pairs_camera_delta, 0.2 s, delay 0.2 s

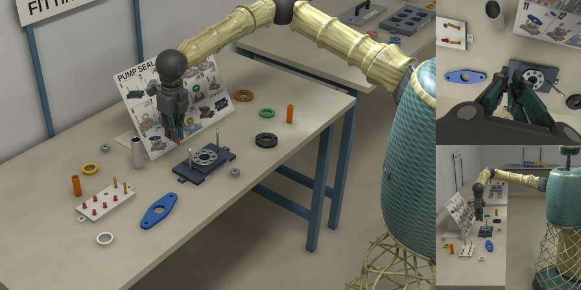R -132 -36 1683, -1 81 58, 72 -40 57, 9. Base. Camera 1112, 0 -81 -58

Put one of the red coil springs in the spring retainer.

position x=+80 y=+4 z=+46 rotation rx=+0.0 ry=-3.6 rz=-3.7 grip=-2 | base forward=+0 left=+0 turn_left=+0.0
